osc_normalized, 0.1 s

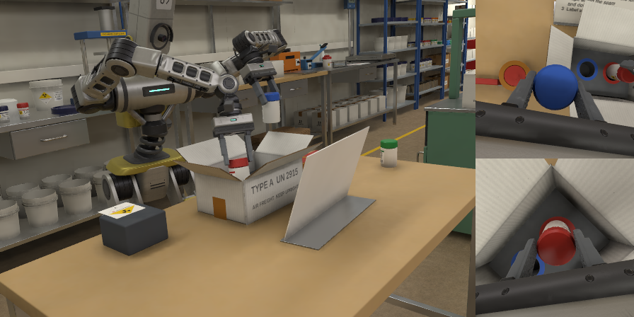R 525 23 149, 35 -12 -93, -35 -94 -1, 56. L 404 244 280, 50 8 -86, 16 -99 0, 56. Base. Camera 1533 -647 455, -81 54 -24, 57 82 -7

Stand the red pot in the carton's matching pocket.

[0.001, -0.001, -0.024, 0.000, 0.000, 0.000, 0.17, 0.000, 0.000, 0.000, 0.000, 0.000, 0.000, 0.16, 0.000, 0.000, 0.000]
